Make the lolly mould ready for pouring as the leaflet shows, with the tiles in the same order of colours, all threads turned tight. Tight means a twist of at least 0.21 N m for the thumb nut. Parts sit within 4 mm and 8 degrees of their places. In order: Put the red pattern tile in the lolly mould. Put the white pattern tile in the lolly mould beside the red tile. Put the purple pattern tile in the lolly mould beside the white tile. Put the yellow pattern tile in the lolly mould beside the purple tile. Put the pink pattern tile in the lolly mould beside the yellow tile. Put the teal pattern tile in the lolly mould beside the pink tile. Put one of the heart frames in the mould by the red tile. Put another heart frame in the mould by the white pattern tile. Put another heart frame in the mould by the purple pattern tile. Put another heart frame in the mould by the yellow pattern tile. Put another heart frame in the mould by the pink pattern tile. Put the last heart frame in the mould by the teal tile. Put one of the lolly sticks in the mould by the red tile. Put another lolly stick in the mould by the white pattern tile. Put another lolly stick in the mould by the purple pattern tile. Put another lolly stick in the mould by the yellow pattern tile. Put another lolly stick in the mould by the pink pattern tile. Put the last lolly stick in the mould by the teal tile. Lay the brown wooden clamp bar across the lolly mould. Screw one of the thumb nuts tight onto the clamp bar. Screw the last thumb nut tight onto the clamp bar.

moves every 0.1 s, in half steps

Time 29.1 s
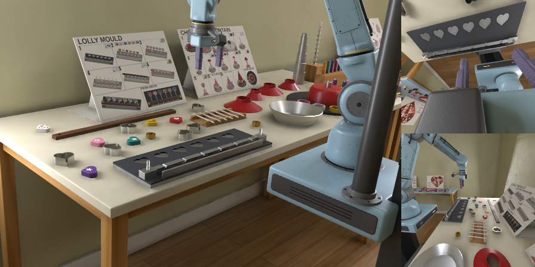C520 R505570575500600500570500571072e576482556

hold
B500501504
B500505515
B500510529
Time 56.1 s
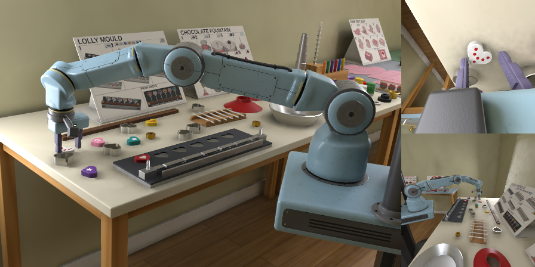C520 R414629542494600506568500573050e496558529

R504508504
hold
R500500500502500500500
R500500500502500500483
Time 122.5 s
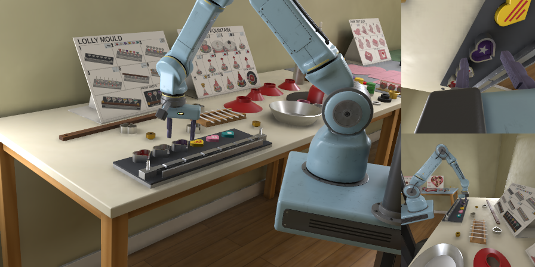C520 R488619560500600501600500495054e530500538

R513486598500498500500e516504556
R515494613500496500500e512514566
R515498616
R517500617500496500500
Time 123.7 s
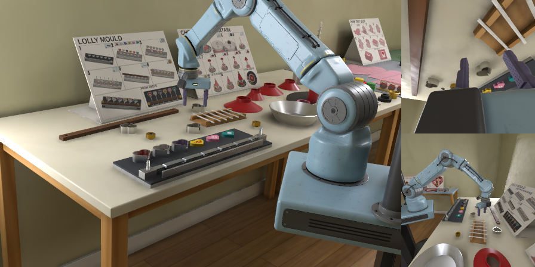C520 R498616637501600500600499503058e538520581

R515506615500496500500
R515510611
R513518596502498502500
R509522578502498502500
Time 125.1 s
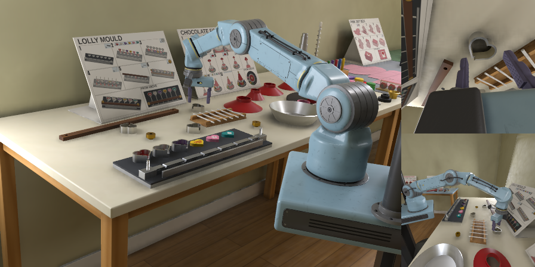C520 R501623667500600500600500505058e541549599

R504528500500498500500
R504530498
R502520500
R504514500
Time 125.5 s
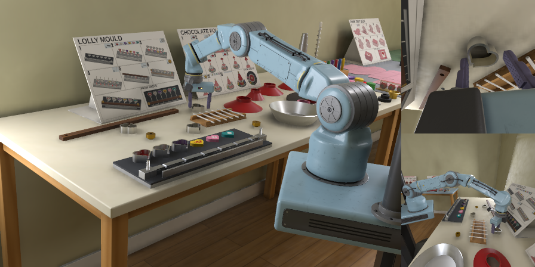C520 R502628667500600500600500506058e541551600

R504510500
hold
hold
R500500500500500500483
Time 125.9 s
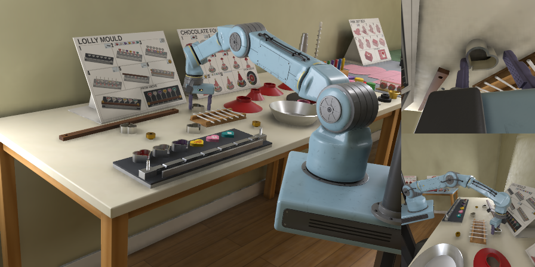C520 R502629667500600500600500506058e541551600

hold
hold
hold
hold
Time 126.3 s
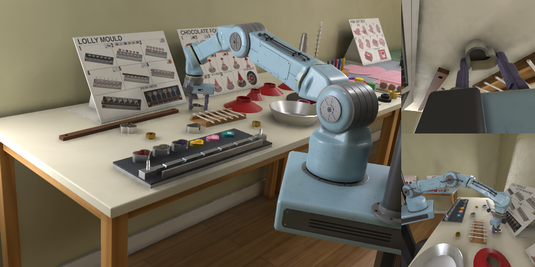C520 R503629667500600500600500506046e541551600

R500500500500500500492
hold
hold
R500482500
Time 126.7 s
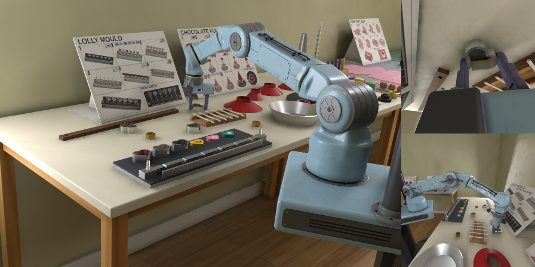C520 R503629667500600500600500506046e541551600

R500464496500498500500
R503448476500488500500
R504446452500476498500
R504456428500468498500
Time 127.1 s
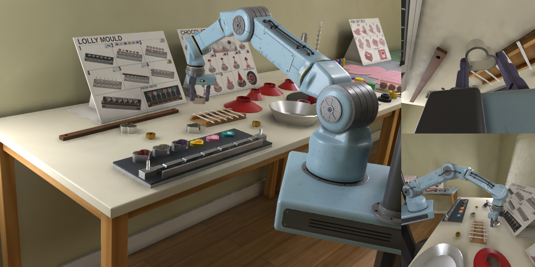C520 R503618660500600500598500519046e542539596

R505472410500464500500
R505486402500458500500
R506492394500452500500e519422456
R505498392498448500500
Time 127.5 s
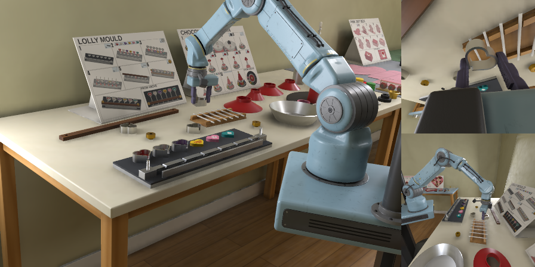C520 R505615638500600501586500550046e545519586

R507498392498446498500
R507500392500446498500
R507500392500444500500
R507500392498444500500
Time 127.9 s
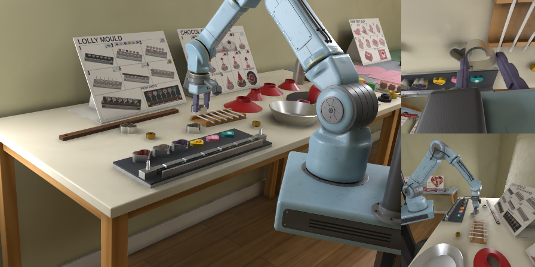C520 R506615613500600500557500582046e548507576

R507498392500446500500
R505500392500446500500
R505500392500448500500
R507504390498452500500
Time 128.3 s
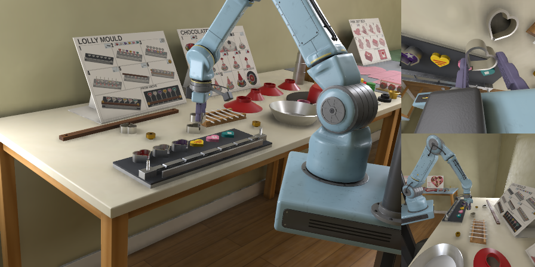C520 R508615592500600501524500597046e550499567

R507506392500456500500
R505510404500464500500
R503516420500474498500
R502520446498484498500
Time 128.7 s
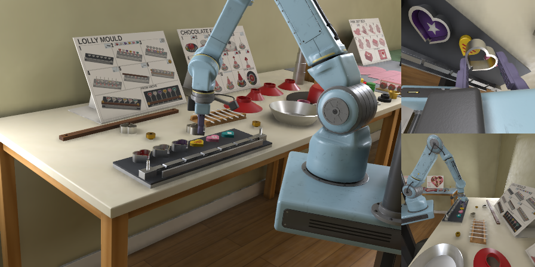C520 R509618570500600501495499600046e547495558

R501520472
R501514490
R500506496
hold
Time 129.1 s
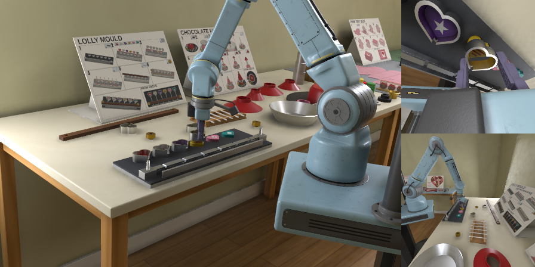C520 R510621567500600500494500600046e545497557

hold
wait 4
R500506500
R498510500502500502500
R498510500
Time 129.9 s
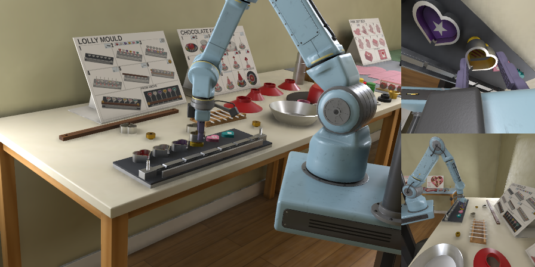C520 R509622567500600500494500600046e544497557

R500508498500500500500
R500508498
R500508500
R500508500
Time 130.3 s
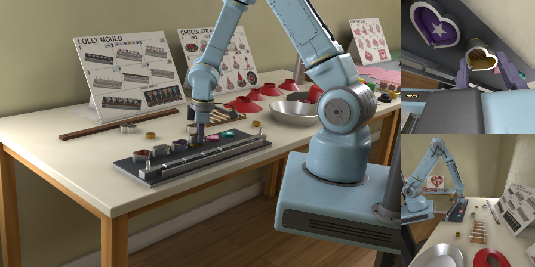C520 R509624567500600500494500600046e542498557

R500510500
R500508500
R500506500
hold
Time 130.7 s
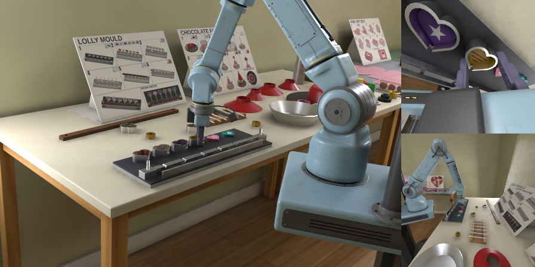C520 R509625567500600500494500600046e541499558

hold
R500502500500500500510
R500502500500500500508
hold
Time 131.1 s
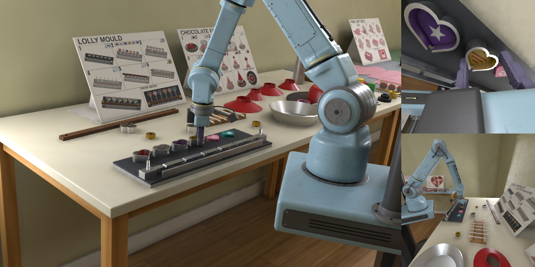C520 R509626567500600500494500600054e541500558

hold
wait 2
R500494498
R500486496
R500472496
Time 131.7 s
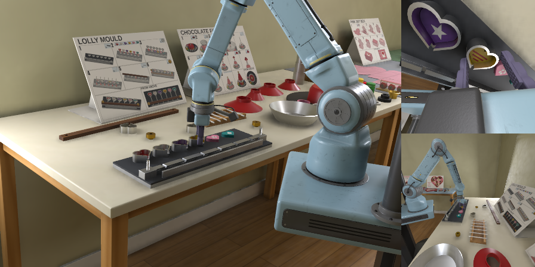C520 R509625567500600500494500600054e542499557

R496462502
R468466518500490500500
R435474537500478500504
R412486550500468500500
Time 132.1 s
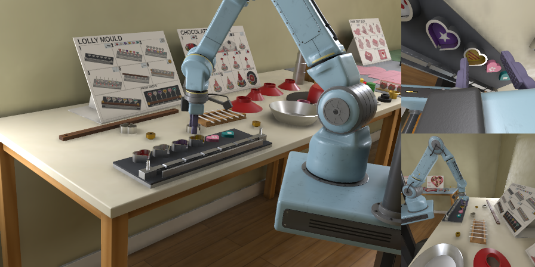C520 R502617570500600500486499599056e545497558

R401494555500460500500
R396498560500456500500
R396500560500454500500
R401504557500456500500
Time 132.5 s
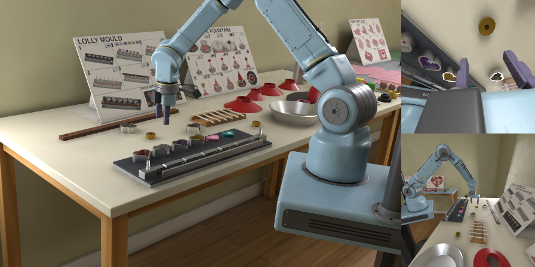C520 R480616583500600500455500590058e537509567

R401510557500460502500
R414518550500468502500
R433522538500476500500
R457524523500486500500
